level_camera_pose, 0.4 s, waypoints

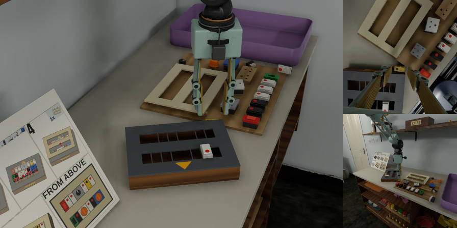R 106 678 1049, 0 100 0, 100 0 6, 59. Base. Camera 758, -1 56 83, 100 1 0
R526669512500600500600500506059 B500500500

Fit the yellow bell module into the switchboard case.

R526678512
